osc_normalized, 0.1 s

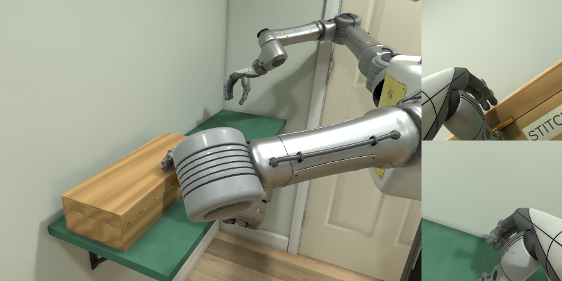R 592 -372 167, 18 8 -98, 92 -36 14, 47, tips 13 19 134, 25 82 136, 7 82 136, -12 83 132. L 611 139 87, 79 -8 -61, -61 6 -79, 43, tips 14 -22 134, 25 -80 135, 7 -80 135, -11 -81 131. Base. Camera 296 808 498, 29 -87 -39, -95 -32 3

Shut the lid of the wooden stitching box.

[0.000, 0.000, 0.000, 0.000, 0.000, 0.000, 0.10, 0.000, 0.000, 0.000, 0.000, 0.000, 0.000, 0.000, 0.000, 0.000, 0.000, 0.000, 0.000, -0.008, -0.002, -0.005, 0.000, 0.000, 0.000, 0.14, 0.002, 0.008, 0.001, 0.000, -0.013, 0.000, 0.000, -0.012, 0.000, 0.000, -0.016, 0.000, 0.000, 0.000, 0.000]
